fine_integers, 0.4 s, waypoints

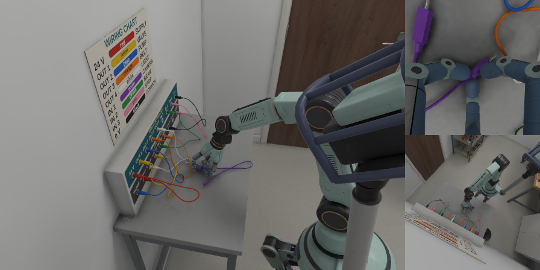R 487 -7 4, 35 21 -91, 84 -51 20, 13, tips 0 -12 133, 17 10 131, -9 6 133. Base. Camera 131 664 829, 35 -68 -64, -89 -45 -2
48713,-727,362,-26492,-15566,-6505,1253,0,-1222,13252,1676,978,13076,-944,599,13302,0,0,0

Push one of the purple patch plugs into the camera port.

48772,-687,280,-26484,-15568,-6341,0,0,-639,12860,941,570,12707,-193,92,12631,20,4,-1
